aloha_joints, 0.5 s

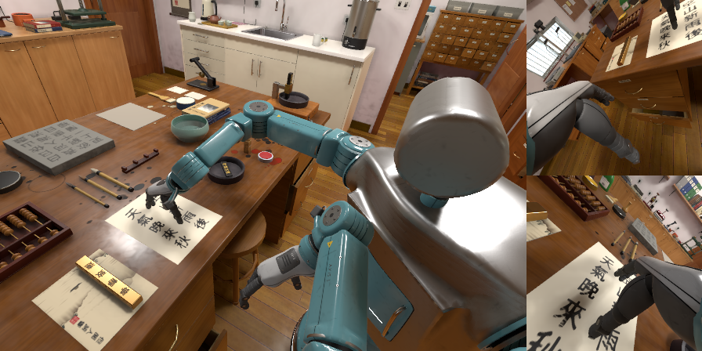R joints 111 56 -101 100 53 -83 94, 622 -367 29, 1 0 -100, 71 -71 1, 96, tips 16 -12 123, 22 106 124, 4 106 126. L joints 106 4 -82 128 60 -116 114, 403 -27 92, 0 0 -100, -100 0 0, 96, tips 15 12 123, 21 -106 124, 4 -106 125. Torso joints 139. Camera 544 214 607, -28 -74 -61, -95 29 9
[1.848, 0.067, -1.434, 2.230, 1.050, -2.021, 1.992, 1.00, 0.015, 0.012, 0.123, 0.021, -0.106, 0.124, 0.004, -0.106, 0.125, 1.934, 0.977, -1.758, 1.753, 0.920, -1.449, 1.649, 1.00, 0.016, -0.012, 0.123, 0.022, 0.106, 0.124, 0.004, 0.106, 0.126, 0.139]

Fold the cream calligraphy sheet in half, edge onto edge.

[1.848, 0.067, -1.434, 2.229, 1.050, -2.020, 1.991, 1.00, 0.015, 0.012, 0.123, 0.021, -0.106, 0.124, 0.004, -0.106, 0.125, 1.898, 0.971, -1.765, 1.743, 0.890, -1.422, 1.669, 1.00, 0.016, -0.013, 0.123, 0.021, 0.106, 0.124, 0.004, 0.105, 0.125, 0.139]
